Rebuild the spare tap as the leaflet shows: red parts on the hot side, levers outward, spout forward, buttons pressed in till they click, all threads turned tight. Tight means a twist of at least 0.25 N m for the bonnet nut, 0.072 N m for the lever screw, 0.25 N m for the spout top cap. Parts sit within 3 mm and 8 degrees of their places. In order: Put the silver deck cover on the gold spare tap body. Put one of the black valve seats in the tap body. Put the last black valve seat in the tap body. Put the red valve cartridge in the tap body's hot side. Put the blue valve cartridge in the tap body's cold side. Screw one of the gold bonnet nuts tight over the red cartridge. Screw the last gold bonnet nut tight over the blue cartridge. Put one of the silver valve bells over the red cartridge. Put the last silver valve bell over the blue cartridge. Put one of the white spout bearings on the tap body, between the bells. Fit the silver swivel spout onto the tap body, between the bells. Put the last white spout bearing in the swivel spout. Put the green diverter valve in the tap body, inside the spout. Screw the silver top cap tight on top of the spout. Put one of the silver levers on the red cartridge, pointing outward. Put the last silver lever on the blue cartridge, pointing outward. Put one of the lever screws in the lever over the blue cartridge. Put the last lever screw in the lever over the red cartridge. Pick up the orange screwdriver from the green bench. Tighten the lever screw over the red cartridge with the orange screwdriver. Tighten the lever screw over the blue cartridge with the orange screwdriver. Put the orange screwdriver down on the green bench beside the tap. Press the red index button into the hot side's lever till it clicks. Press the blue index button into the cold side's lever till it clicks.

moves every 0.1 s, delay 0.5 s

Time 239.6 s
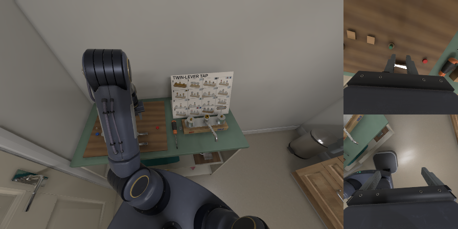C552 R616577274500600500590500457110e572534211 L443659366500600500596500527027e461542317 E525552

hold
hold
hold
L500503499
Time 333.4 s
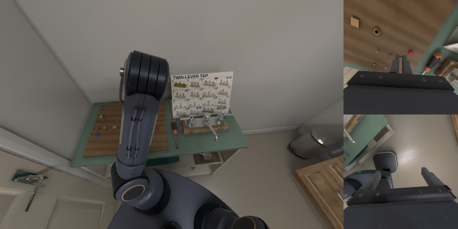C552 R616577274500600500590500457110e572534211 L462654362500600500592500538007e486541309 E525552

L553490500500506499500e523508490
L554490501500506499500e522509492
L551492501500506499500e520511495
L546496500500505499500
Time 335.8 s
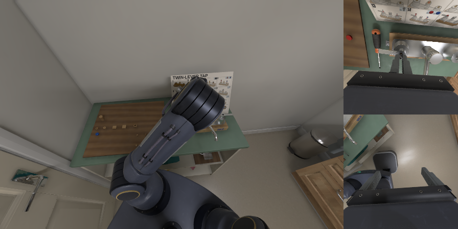C552 R616577274500600500590500457110e572534211 L529648364500600500599500511007e513551297 E525552

L499505499
L499505499
L499505499
L499504500
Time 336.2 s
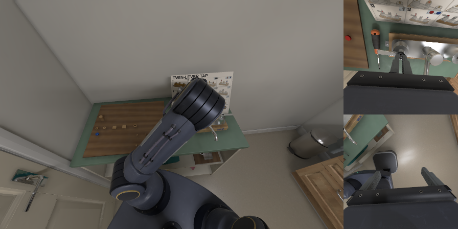C552 R616577274500600500590500457110e572534211 L529649364500600500599500511007e513551297 E525552

hold
L499499500
hold
hold
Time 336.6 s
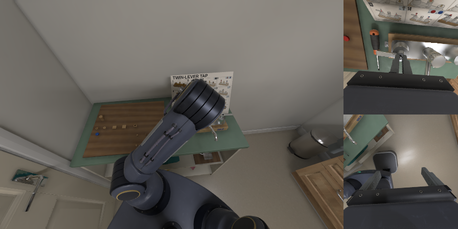C552 R616577274500600500590500457110e572534211 L529651364500600500599500511007e514552298 E525552

hold
hold
L498500499
L498500499500500499510
L499499499500500499508
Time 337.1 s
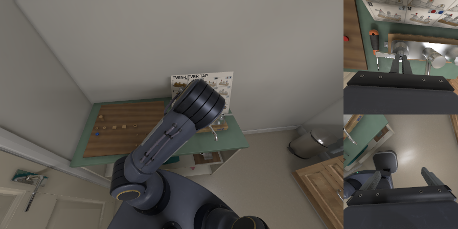C552 R616577274500600500590500457110e572534211 L530652364500600500599500511007e514552299 E525552

L498497499
L496492498
L487489491501500501517
L475489482
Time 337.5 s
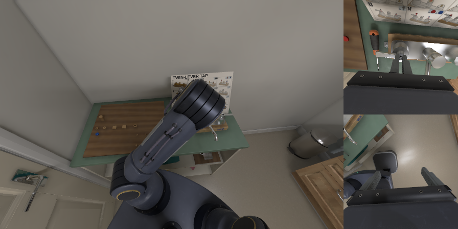C552 R616577274500600500590500457110e572534211 L529652364500600500599500511007e514552299 E525552

L465495475502501500500
L458501472504501500500
L460513473504500500500
L466527477504500501500e493495496
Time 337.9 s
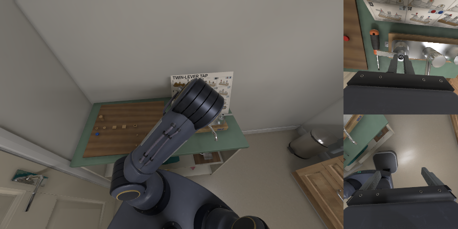C552 R616577274500600500590500457110e572534211 L529651364500600500599500511015e513551298 E525552

L476538484503501501500e504505510
L485544490503501501500
L492541495
L496531498501500500500
